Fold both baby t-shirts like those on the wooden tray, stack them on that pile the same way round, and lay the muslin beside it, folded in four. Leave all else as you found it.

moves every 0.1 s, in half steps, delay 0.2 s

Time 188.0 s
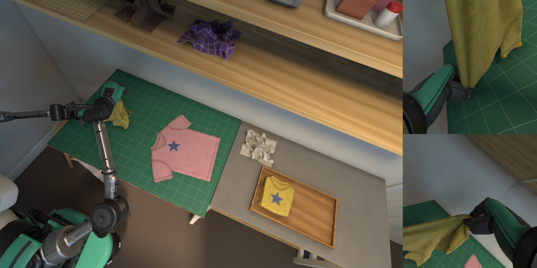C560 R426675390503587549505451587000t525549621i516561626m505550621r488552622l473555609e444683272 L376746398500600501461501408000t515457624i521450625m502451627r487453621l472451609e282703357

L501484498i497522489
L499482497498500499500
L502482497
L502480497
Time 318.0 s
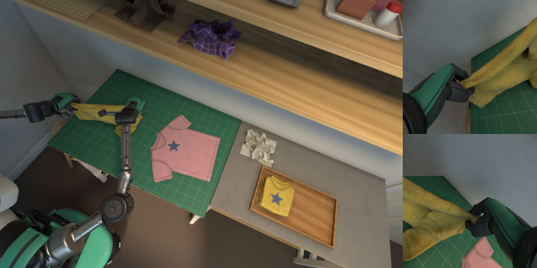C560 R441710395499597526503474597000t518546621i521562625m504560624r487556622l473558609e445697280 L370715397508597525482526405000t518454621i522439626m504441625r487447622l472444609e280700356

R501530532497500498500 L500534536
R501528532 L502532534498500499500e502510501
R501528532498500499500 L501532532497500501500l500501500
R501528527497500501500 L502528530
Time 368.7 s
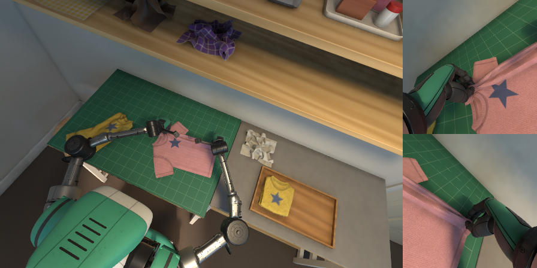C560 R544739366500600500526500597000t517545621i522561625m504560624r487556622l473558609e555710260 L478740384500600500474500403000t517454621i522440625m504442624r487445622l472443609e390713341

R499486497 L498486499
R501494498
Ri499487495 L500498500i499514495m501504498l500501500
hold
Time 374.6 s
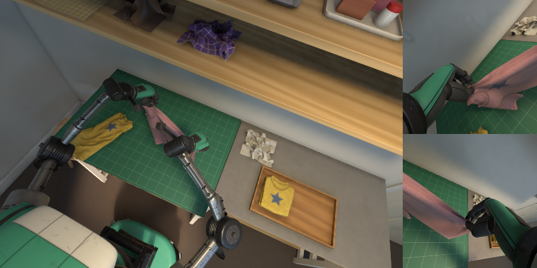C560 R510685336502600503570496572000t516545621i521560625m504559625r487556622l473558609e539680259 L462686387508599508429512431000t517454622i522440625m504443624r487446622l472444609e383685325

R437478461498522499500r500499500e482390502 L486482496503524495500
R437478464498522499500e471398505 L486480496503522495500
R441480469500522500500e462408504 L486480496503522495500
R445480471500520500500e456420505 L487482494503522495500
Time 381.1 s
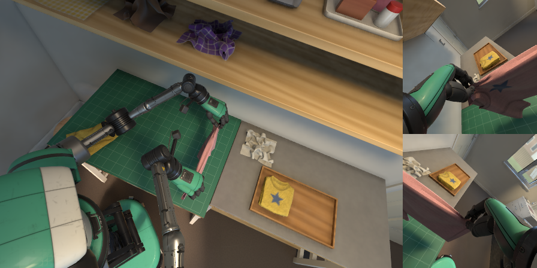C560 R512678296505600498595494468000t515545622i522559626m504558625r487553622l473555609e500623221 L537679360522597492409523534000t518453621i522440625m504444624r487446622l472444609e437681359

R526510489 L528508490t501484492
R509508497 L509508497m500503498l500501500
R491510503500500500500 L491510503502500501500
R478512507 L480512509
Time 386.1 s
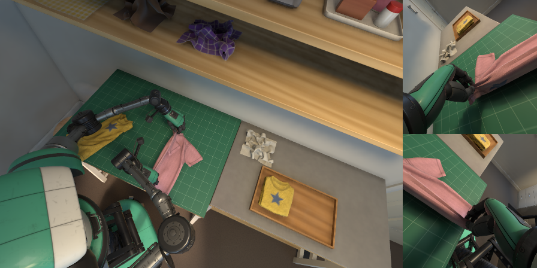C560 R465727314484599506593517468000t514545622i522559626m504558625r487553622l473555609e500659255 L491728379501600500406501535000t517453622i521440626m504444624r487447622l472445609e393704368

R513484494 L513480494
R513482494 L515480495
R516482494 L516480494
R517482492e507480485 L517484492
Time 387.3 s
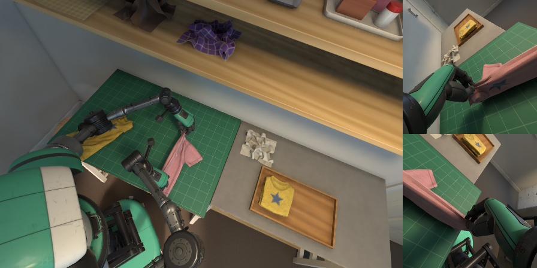C560 R477719310482598506593519468000t514545622i522559626m504558625r487553622l473555609e505651245 L503720374499600500407499536000t517453622i521440626m504444624r487447622l472445609e406700368

R533506486504500512500 L533504486505500508500
R533508486504500512500 L532508487505500508500
R530512486505500515500 L530512486503500509500
R530516486505500515500 L529514488505500510500
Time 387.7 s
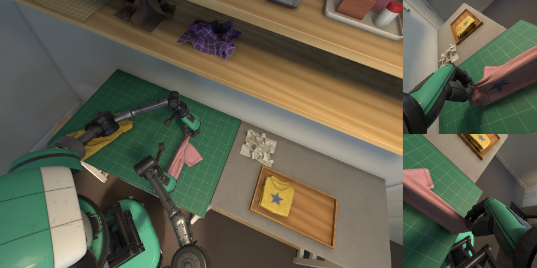C560 R483720307474596509591528468000t514545622i522559626m504558625r487553622l473555609e510653237 L509721372493600503407492536000t517454622i521440626m504444624r487447622l472445609e414699366

R530518486505500515500 L529516488505500510500
R529520488505500515500 L529518488505500510500
R529520488505500515500 L529518488505500510500
R528520487505500515500e513530461 L529518488505500510500
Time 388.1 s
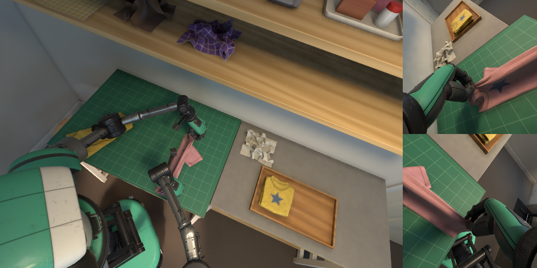C560 R490723304463592512587539470000t514545622i522559626m504558625r487553622l473555609e514657228 L515725369485599506408484536000t517454622i521440626m504444624r487447622l472445609e423697363

R528518487506500513500 L528520490505500510500
R526520489506500513500 L526520489505500510500
R524522489505500515500 L525520490505500510500
R524522489505500515500 L523520491505500510500
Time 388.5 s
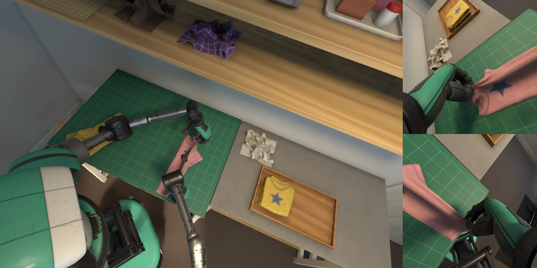C560 R495727302454587516583549472000t514545622i522559626m504558625r487553622l473555609e517663220 L521729367477597509410475535000t517454622i521440626m504444624r487447622l472445609e431695359

R521522490505500515500 L522520493506500509500
R520524491506500513500 L520522491505500508500
R517524492504500512500 L520522491503500509500
R515522491504500512500 L519522493503500509500
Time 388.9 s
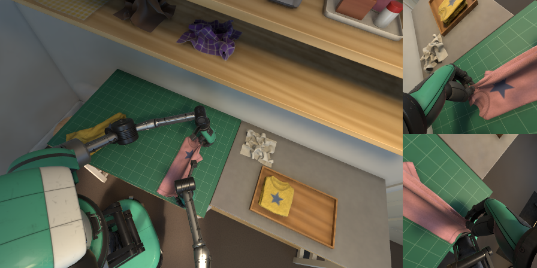C560 R500732300444581519577559474000t514545622i522559626m504558625r487553622l473555609e518668214 L526733365469594512412467534000t517454622i521440626m504444624r487447622l472445609e439692354

R514522493503502509500 L518520495505500508500
R513522494503502509500 L515520495504500505500
R510520495502500508500 L513518494504500505500
R510518495503500507500 L510518495504500505500
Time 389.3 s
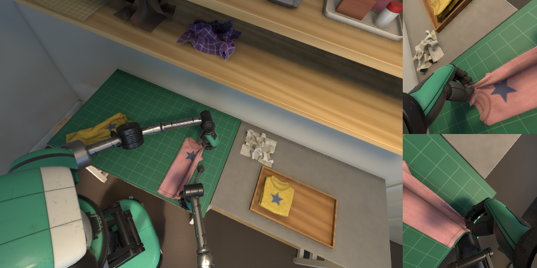C560 R503737299438576521571565475000t514545622i522559626m504558625r487553622l473555609e518672210 L529738364463592514414460533000t517454622i521440626m504444624r487447622l472445609e446688347

R508518495502500504500 L510516495504500505500
R508518495502500504500 L508516498502500504500
R508516495502500504500 L508512498502500504500
R507514497501500503500 L504512498e532462451
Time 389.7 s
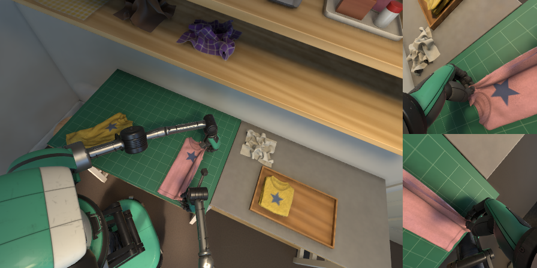C560 R505741298435572523568569476000t514545622i522559626m504558625r487553622l473555609e518675208 L531742363459590516416456533000t517454622i521440626m504445624r487447622l472445609e452684341

L501504498502500501500e520476470
hold
R497500501500500500500 L499498502
hold
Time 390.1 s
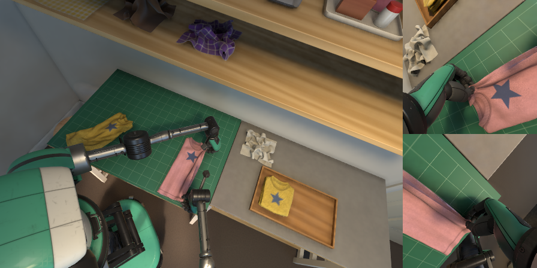C560 R506743298433571523567571477000t514545622i522559626m504558625r487553622l473555609e518677208 L532744362457589517417454532000t517454622i521440626m504445624r487447622l472445609e457678333

hold
R501498498
Rt502511495i498489496m500495498r500501500l499501500 Lt500490495i499512496m500502499r500499500l500499500
Rt501499500i498496499m500499500r500505500l499504500 Lt499502500i500506498m500499500r500496500l500496500
Rt501490502i499500500m500501501r500506500l500506500 Lt498511502i500501499m500496501r500494500l500494500
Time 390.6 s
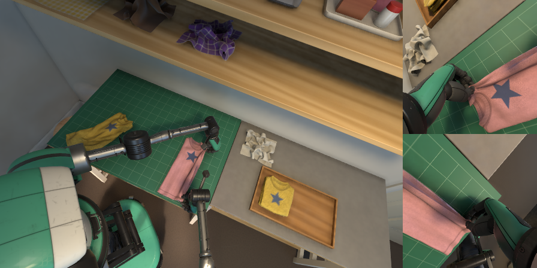C560 R506743298433571523567571477000t514545622i522559626m504558625r487553622l473555609e518677208 L532744362458589517417454532000t517454622i521440626m504445624r487447622l472445609e458678332

Rt501489503r500506500 Lt498512503i500501500
Rt500490502i500501500m500502500r500503500l500503500 Lt498511502m500497501r500497500l500497500
Rt500495501i500502500m500502500r500502500l500502500 L501500498t499505501i500498500m500498501r500498500l500498500
R501496498 L506498499497500493500t500502500i500499500e481530533
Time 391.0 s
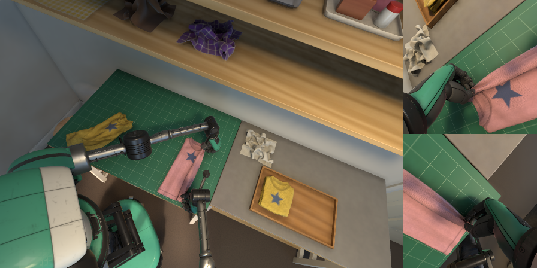C560 R506743298433571523567571477006t515537624i521558625m504559625r487559622l473561609e518677207 L532744362458589517417454532006t515462623i521442625m504441625r487442622l472439609e458678332

R504494498i500502500m500502500r500502500l500502500 L504496498495500490500t500502500i500497500m500498500r500497500l500497500e461554560
R506492499t500497500i500504500m500504500r500504500l500504500 L501496498494500487500t500503500i500496500m500496500r500496500l500496500
R506494499499500497500t500499500i500502500m500502500r500502500l500502500 L502496497494500487500t500502500i500497500m500498500r500497500l500497500
R507492497t500494500i500506500m500506500r500506500l500506500 L505494496493500486500t500505500i500494500m500494500r500494500l500495500
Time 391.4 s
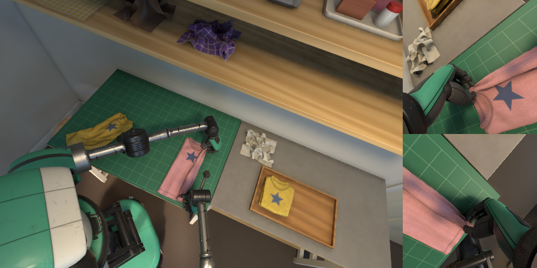C560 R506743297433571523567571477013t515533625i521560625m504561625r487561622l473563609e518676207 L533744362461591515415458533013t515467624i521440625m504439625r487439621l472437609e454683338

R508492495t500498500i500501500m500501500r500502500l500502500 L505494496493498486500t500502500i500498500m500498500r500498500l500498500
R507492497498500499500t500493500i500506500m500506500r500506500l500507500 L507494497495498485500t500507500i500493500m500493500r500493500l500493500
R507494497t500499500i500501500m500501500r500501500l500501500 L506494499495500485500t501502500i500498500m500498500r500498500l500498500
R506494499499500497500t500494500i500507500m500506500r500506500l500506500 L506496499494500487500t501507500i500493500m500493500r500493500l500493500
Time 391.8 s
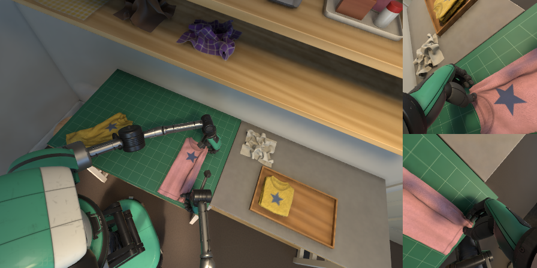C560 R508741297434572523568570477022t515528625i521565625m504566625r487566622l473568609e518676207 L534743361471595511411469534023t514472624i521434625m504434625r487434622l472432609e448690345

R507492497499500497500t500499500i500501500m500501500r500501500l500501500 L507494497493500486500t500502500i500499500m500498500r500499500l500499500
R509488494498498492500t500494500i500506500m500506500r500506500l500506500 L506494499494498487500t500507500i500494500m500493500r500494500l500493500
R511484490495496485500t500499500i500501500m500501500r500501500l500501500e502476501 L508490503494496487500t500502500i500499500m500499500r500498500l500498500
R514478490494492480500t500494500i500506500m500506500r500506500l500506500 L508486503494494487500t500507500i500493500m500494500r500493500l500493500
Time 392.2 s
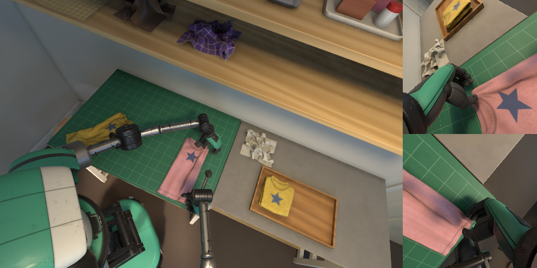C560 R509740296435573522569568476031t515524625i521570626m504570625r487570622l473573609e518675206 L536742361481598507409479535034t515477624i521429625m504429625r487428622l472426609e444694348

R513476492494490477500t500499500i500501500m500501500r500501500l500501500 L508480503495492485500t500502500i500498500m500499500r500498500l500499500
R513472494493488474500t500493500i500506500m500506500r500506500l500506500 L506476502495490485500t500507500i500493500m500493500r500494500l500494500
R510468495491486473500t500499500i500501500m500501500r500501500l500501500 L502472501496490488500t500502500i500499500m500498500r500499500l500499500
R511466498493484474500t500494500i500506500m500506500r500506500l500505500 L500466500497488491500t500507500i500494500m500493500r500494500l500494500
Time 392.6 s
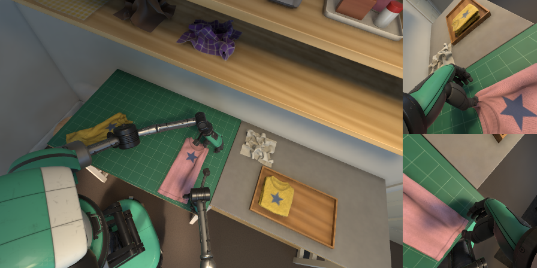C560 R513736294445582517579558477039t515520625i521574626m504574625r487575622l473577609e518670207 L538739361491600503406490532044t515482624i521424625m504424625r487423622l472421610e440696351

R510468499495482475500t500499500i500501500m500501500r500501500l500501500 L497464501497486493500t500502500i500499500m500499500r500498500l500499500
R506470502496482476500t500493500i500506500m500506500r500506500l500504500 L496462499498484496500t500507500i500493500m500494500r500493500l500493500
R505470503498482477500t500498500i500501500m500501500r500501500l500501500 L493462500499484497500t500502500i500498500m500499500r500498500l500499500
R502474504498484482500t500493500i500506500m500506500r500506500l500506500 L493466500501486498500t500507500i500493500m500493500r500493500l501497500
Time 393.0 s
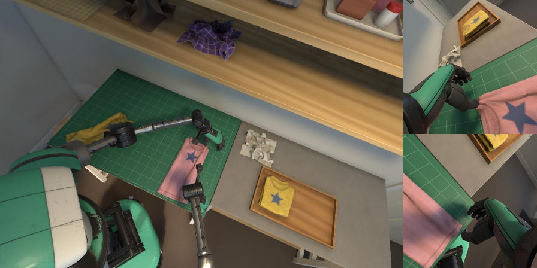C560 R516730293460591507590540485048t515516625i521579626m504579626r487579622l473581609e518664209 L539733361498600500403498523054t515488624i521419625m504418625r487418622l472416610e436698353

R502480504499486487500t500490500i500510500m500510500r500510500l500510499 L493470500500490500500t500508500i500492500m500491500r500492500l500494498
R501490503500490493500t500489500i500511500m500511500r500511500l500511498 L496482499500494500500t500508500l500492498
Ll499493498
R500500500
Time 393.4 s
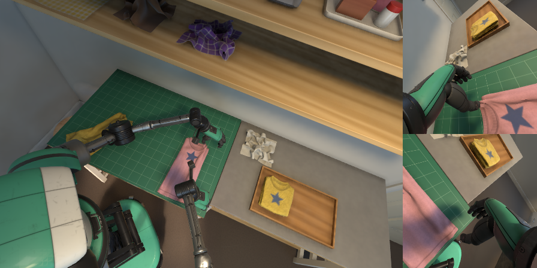C560 R517725294473596501596527495061t514509625i521585626m504585626r487585622l473588609e518661210 L537726361500600500401500513067t515494625i521412626m504412626r487411622l473412610e434698356

L500498500
hold
B499495506
B499487518
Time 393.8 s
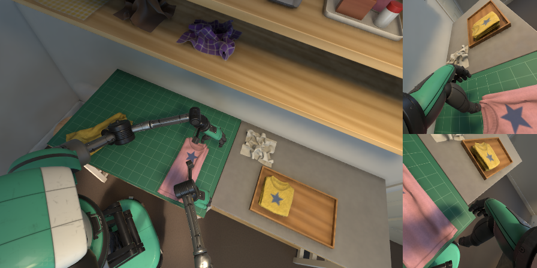C560 R517725294474596501596526497075t514501625i521592626m504592626r487592622l473594607e518660210 L537725361500600500401500512076t515499624i521408626m504408625r487408622l472407608e434698356

B498478531
B497469542
B496461553
B497455563
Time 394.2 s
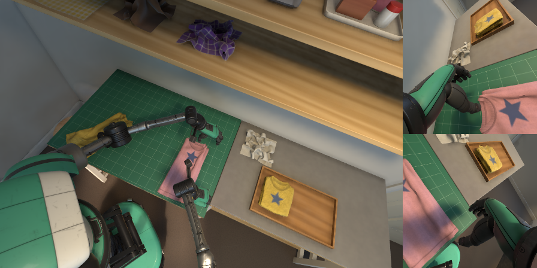C560 R516725295474596499596526503076t514501625i521592626m504592626r487592622l473594607e522660210 L532725364500600500400500506076t515499624i521408626m504408625r487408622l472407608e431698352

B497450571
B497446576
B496444578
B496443578
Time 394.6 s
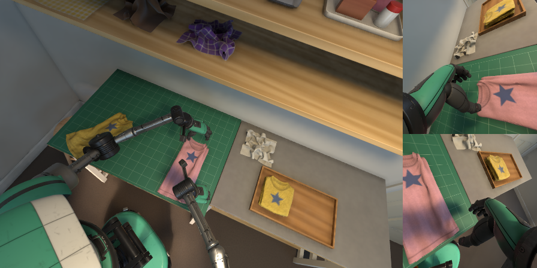C560 R515725297474596494594526521076t514501625i521592626m504592626r487592622l473594607e535660215 L517725368500600500401500487076t515499624i521408626m504408625r487408622l472407608e420698339

B496444576
B497448572
B497453566
B497459558
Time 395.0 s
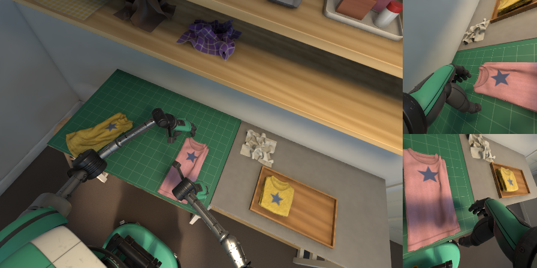C560 R512724299476596489587526542076t514501625i521592626m504592626r487592622l473594607e550660224 L499724368500600500406500465076t515499624i521408626m504408625r487408622l472407608e411698318

B497466547
B497475535
B498484523
B499493510
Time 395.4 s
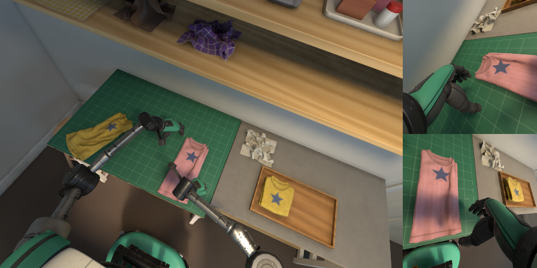C560 R511725301478596485579526555076t514501625i521592626m504592626r487592622l473594607e561660233 L487725367499600500413500450076t515499624i521408626m504408625r487408622l472407608e407698302

hold
hold
hold
hold
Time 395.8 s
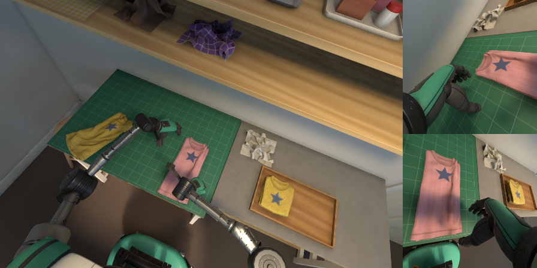C560 R510725301479596484578526557076t514501625i521592626m504592626r487592622l473594607e563660235 L484725367500600500415500448076t515499624i521408626m504408625r487408622l472407608e406698298

R507500500503496499500 L501498491498496499500l500499500
R511500502506494499500i500499500l500499500 L501500484497492498500t500495500i500502500m500501500r500501500l500501500
R513498506508492498500t501502500m500499500 L501502479496490495500t500498500i500501500m500502500l500501500
R513498506508490498500t501509500i499496500m500497499r500499500 L504502476496488495500t501494500i500503500r500502500
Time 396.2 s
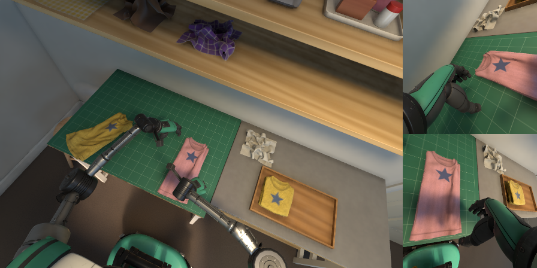C560 R511725301479597485577525559076t514501625i521592626m504592626r487592622l473594607e563660235 L484725365500600499416500446076t515499624i521408626m504408625r487408622l472407608e406698298

R515500507510486499500t500501500i500499500m500499500l499501500 L505500474496488495500t501500500i500501500m500502500
R518502509510486499500t500505500i500497500m500497500r500498500 L504502472494488494500t500499500
R517502511512486500500t500497499i500501499m500500501 L506502473494486494500t500501500r500501500l500503501
R515502514512484500500t500499500i500499500m500499500l499500500 L507504471494486494500r500501500l500501501
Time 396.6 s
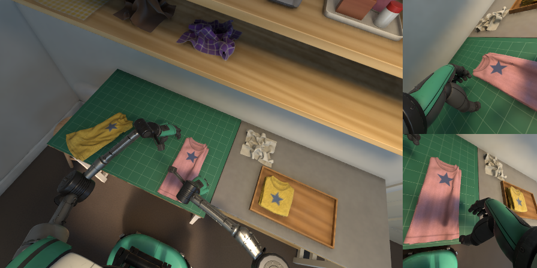C560 R514725303481598490572521567069t515506625i521589626m504590625r487592622l473591609e566661232 L485725360504600497421501439070t515495624i521411626m504410625r487409622l472408608e403701297

R515502517513482499500t500498500r500499500 L507504471494486494500t500495500i500502500m500501500r500501500
R516504520514482500500r500498500l500499500 L508506469493486493500t500499500m500502500r500502500l500500501
R515506521513482502500t500501500m500499500 L510504470495486492500t500495500i500503500
R515506521513482502500i500499500m500498500l500499500 L511506472495488492500t500501500i500501500m500502500l500502500
